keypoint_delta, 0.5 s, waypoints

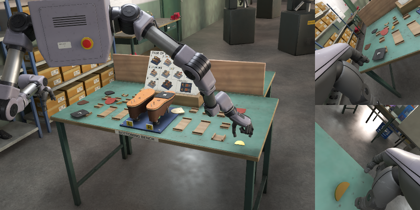R 379 776 1328, 2 100 0, 96 -2 -26, 38, tips 15 10 124, 24 83 126, 5 44 74, -11 40 66, -27 37 60. L -652 617 1535, -1 99 16, -13 16 -98, 96, tips 15 10 124, 25 -100 126, 5 -104 126, -11 -40 66, -27 -37 59. Base. Camera 837, -3 40 92, 100 7 0

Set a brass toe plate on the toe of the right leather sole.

R534547525508499512489500489t500500500i500500500m500500500r500500500l500500500 L500500500500500500500500500t500500500i500497499m500500500r500500500l500500500 B500500500
